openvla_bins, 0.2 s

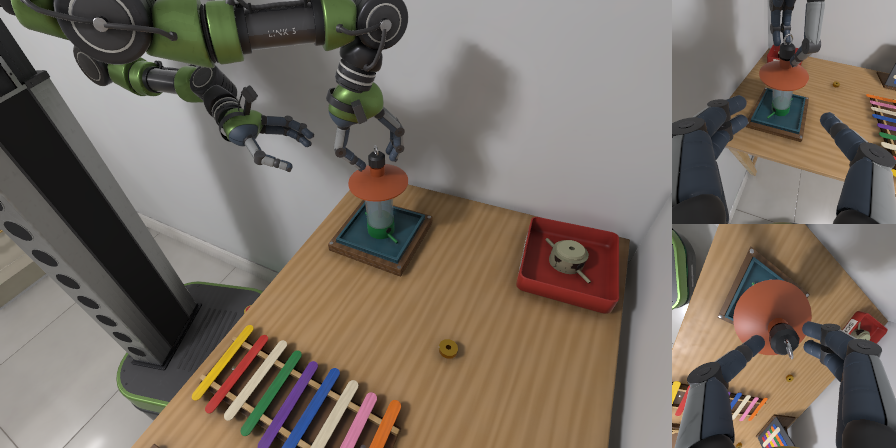R 73 -123 695, 36 65 66, 92 -36 -15, 42, tips 0 -30 145, 12 28 146, -12 29 146. L -80 -145 753, 90 43 -2, -33 67 -66, 82, tips 0 50 145, 12 -49 147, -12 -49 146. Base. Camera 606, -13 -72 -68

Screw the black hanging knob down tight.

129 128 128 118 68 71 85 128 128 128 128 128 128 128 128 128 128 128 128 128 128 128 165 128 128 128 128 128 128 128 128 128 128 128 128
